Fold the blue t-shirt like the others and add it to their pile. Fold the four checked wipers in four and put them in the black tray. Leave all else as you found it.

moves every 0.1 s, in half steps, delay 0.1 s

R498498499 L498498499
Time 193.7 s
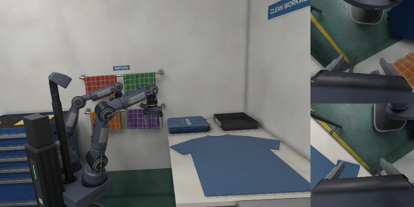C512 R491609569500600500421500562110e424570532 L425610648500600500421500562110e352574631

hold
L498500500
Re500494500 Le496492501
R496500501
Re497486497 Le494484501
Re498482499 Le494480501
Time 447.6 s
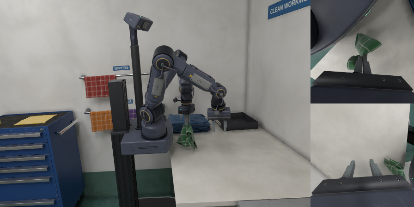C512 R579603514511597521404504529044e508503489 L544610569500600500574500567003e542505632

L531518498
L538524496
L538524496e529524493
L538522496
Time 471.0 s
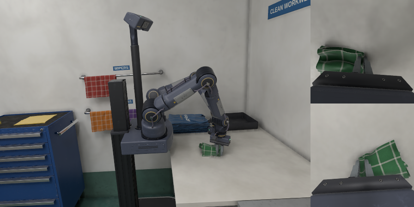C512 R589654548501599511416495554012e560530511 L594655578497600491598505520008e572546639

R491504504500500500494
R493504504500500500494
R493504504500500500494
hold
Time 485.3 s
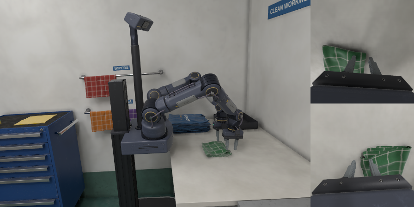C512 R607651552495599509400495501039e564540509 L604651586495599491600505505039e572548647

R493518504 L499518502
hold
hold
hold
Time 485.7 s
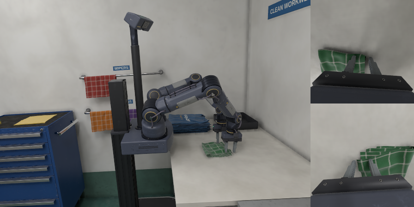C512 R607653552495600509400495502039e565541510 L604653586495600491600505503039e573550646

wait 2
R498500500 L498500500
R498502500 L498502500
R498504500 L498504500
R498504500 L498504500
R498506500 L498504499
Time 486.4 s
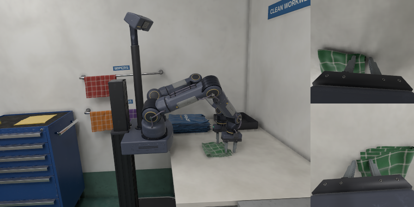C512 R607654552495600509400495501039e565542510 L604654586495600491600505503039e573550646

R498506500 L498506499
R498504500500500500497 L498506500
R498504500 L498504500
L498504500
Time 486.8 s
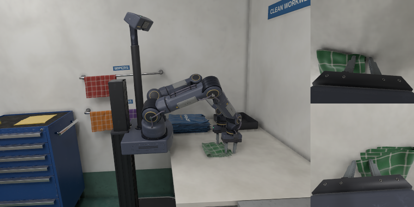C512 R607655552495600509400495501039e566542510 L604655586495600491600505503039e573551646

R498504500500500500492 L498506500500500500494
R496504501 L496504501
R494504501500500500495 L494504501500500502488
R492504502 L492504500
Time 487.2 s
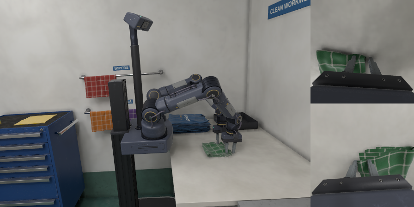C512 R606655552495599509400495502026e566542510 L604655586496600491600504503039e573551646

R492504500500500498495 L490504501500500502484
R490504501 L485504500
R492504500500500500494 L488504501498500500494
R490504501 L490504501
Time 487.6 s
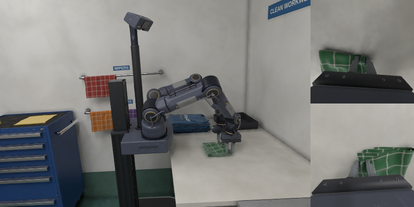C512 R605655552495600508400495501016e565542510 L602655586495600492600505503016e573550646

R492504500500500500495 L492504502500500500495
R490504501 L490504501
R490504501500500500497 L492504500500500500496
R489504499 L490504501
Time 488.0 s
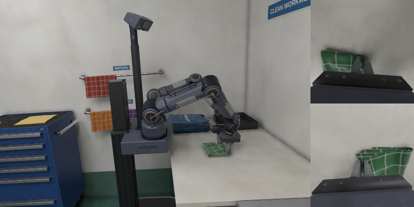C512 R604654553495600508400495501007e565541510 L601655586495600491600505503006e573550646

R489504499500500500495
R489504499 L490504501
R490504501 L490504501
hold
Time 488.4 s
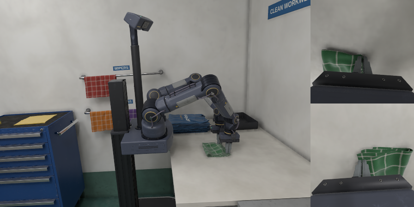C512 R603655552496600508400496501002e565540510 L600655586496600491600505503006e572549646

R492504500 L494504501
R494504500
hold
hold
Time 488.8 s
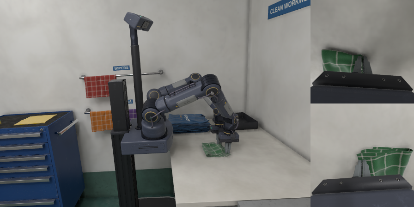C512 R603655552496600508400496501002e565540510 L600655586496600491600505503006e572549646

R494486500500502502500 L492486502500500502500
R490468501501502504500 L488468501501500504500
R488456501501500504500 L487456499
R484456500 L485456500499500502500
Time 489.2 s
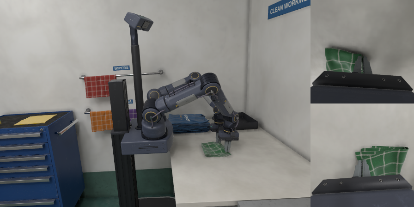C512 R601649552494599509400494502002e563536509 L598650586494599492600506503006e571546647

R484460500 L484460502500500500500
R484462500500500498500 L484462502
R480466501501500496500 L482466501499500496500
R475466500501500496500 L480466501499500496500
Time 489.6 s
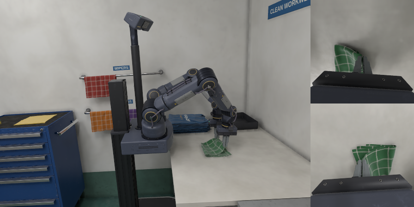C512 R598641552495599509400495502002e558530508 L595642586495599491600505503006e568539649

R471468499499500496500 L475468500501498496500
R467470500499500496500 L471470499501498496500
R463470499501502496500 L468470502501500496500
R462474497501502496500 L469474502499500496500
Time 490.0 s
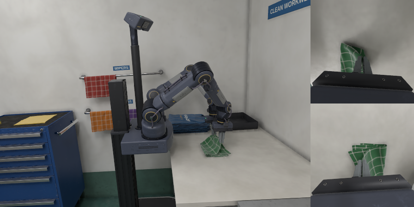C512 R591635552498600509400498502002e552522507 L590635586498600492600502503006e564531649

R475484498 L480484501499500496500
R492494500 L492494500
hold
hold
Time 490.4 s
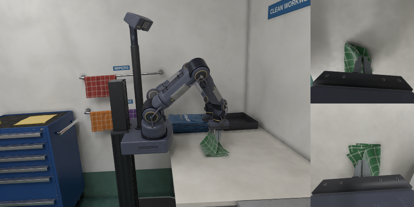C512 R588633552499600509400499503002e550519506 L587633586500600491600500503006e562529650

R498500500500500498500
hold
R498498500
R502500500 L500502502
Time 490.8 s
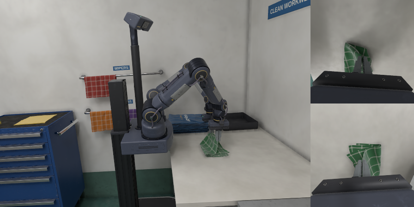C512 R588633552500600509400499503002e550519506 L587633586500600491600500503006e562529650

R516506500500498502500 L515510500501500504500e513524503
R531516500500498506500 L529520499500500506500
R537522501500498506500 L535524499500502506500
R535522499500498506500 L533526500500502508500
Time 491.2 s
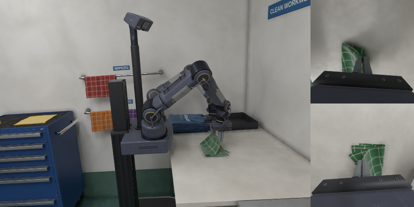C512 R593635552496600509400496502002e552523506 L592636586497600491600504503006e565533650

R527520499500498506500 L529528499501500510500
R523522500500500508500 L527530499499500513500
R518524499499500513500 L524532498500502515500
R516524498500498515500 L524532496500502515500
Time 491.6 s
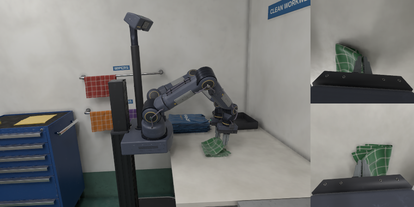C512 R600641552489599509401489501002e560533508 L599644586486599491599514502006e571545648

R512524499501498512500 L521534493500502515500
R508522498501500512500 L519534493500500515500
R503512497500500508500 L509520496501500510500
R500504500
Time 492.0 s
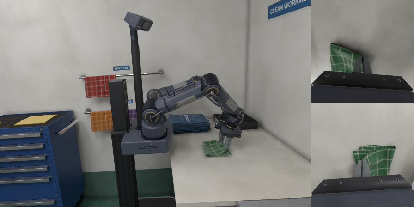C512 R602645551480598509402480500002e564539508 L603650585476597491597524502006e574554644

hold
L498498500
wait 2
L494498500500500500506
L488496501500500500518
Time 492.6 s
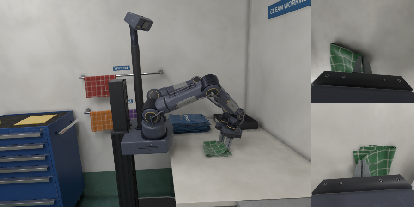C512 R602646551480598509402480500002e564540509 L603650584476597491597524501006e574555644

L486496502
L488496501498500500529
L487496499
L487496499500500500500
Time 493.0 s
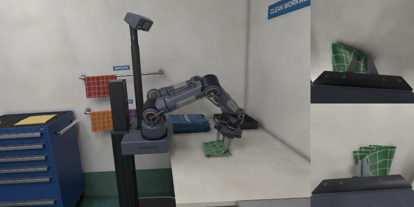C512 R602646551480598509402480500002e564540509 L601650584476597491597525501036e574554645

L492496500
L496494501
L500484502
L503472503
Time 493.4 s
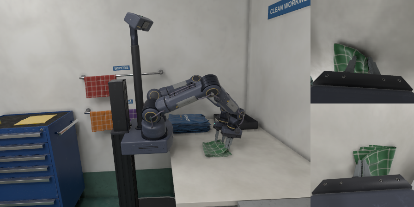C512 R602646551480598509402480500002e564540509 L599649584476597491597525501036e574553645

L503466503
L502468501
L502478500
hold
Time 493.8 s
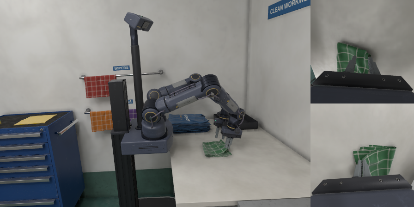C512 R602646551480598509402480500002e564540509 L600643585476597491597525501036e572550646

hold
hold
hold
R497504495500500508500
R497512488500498516500
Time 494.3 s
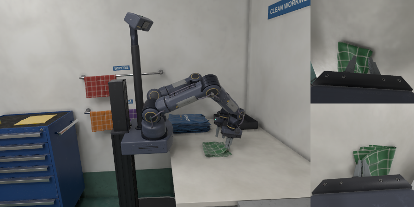C512 R602646551478597509403478500002e565541509 L601642585476597491597525501036e572549645

R497516486501498518500
R495514489501498518500
R495514487499498519500
R497514486499498519500
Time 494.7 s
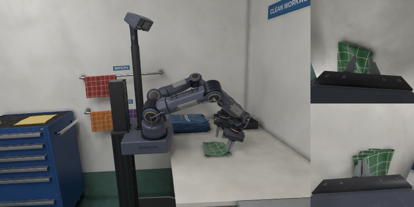C512 R601649548464593508407464498002e568549510 L601642585476597491597525501036e572549645

R498508492501500512500
hold
L496498501
hold
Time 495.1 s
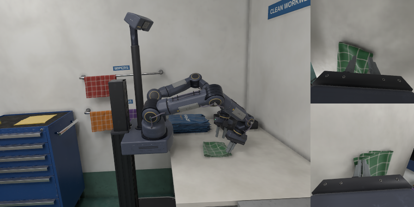C512 R601651547459591509409459498002e569552510 L600642585476597491597525501036e572549646

R496498501500500500510
R494496500
R490494501500500500522
R488494501
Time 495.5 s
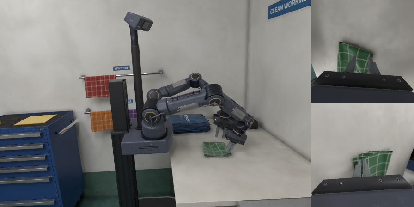C512 R601650547459591509409459498010e569552510 L600642585476597491597525501036e572549646

R488494501500500498519
R487494499
R487494499
hold
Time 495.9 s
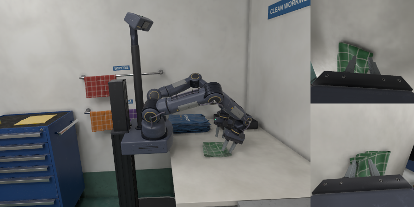C512 R598649547460591509408460498036e568549509 L600642585476597491597525501036e572549646

R496498501
hold
R498496500
R502484500
R506472499
R508466500
